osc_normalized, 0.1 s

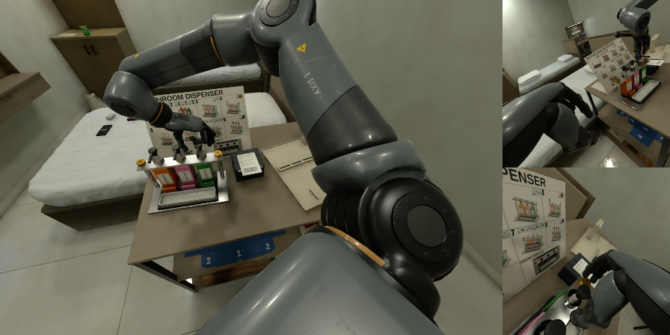R 560 -170 206, 2 -4 -100, -22 -97 3, 61, tips 17 8 123, 27 85 125, 6 85 125, -13 40 67. L 617 356 304, -16 -30 -94, -68 72 -12, 12, tips 17 -26 124, 25 -67 125, 6 -44 75, -13 -40 66. Base. Head -38 48. Camera 112 -48 565, 53 -41 -74, -62 -79 0

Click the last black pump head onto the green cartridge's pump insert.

[-0.001, -0.002, 0.028, 0.000, 0.000, 0.000, -0.26, 0.000, 0.000, 0.000, 0.000, 0.000, 0.000, 0.000, 0.000, 0.000, 0.000, 0.000, 0.000, 0.000, 0.000, 0.000, 0.000, 0.000, 0.000, 0.74, 0.000, 0.000, 0.000, 0.000, 0.000, 0.000, 0.000, 0.000, 0.000, 0.000, 0.000, 0.000, 0.000, 0.000, 0.000, 0.000, 0.000]
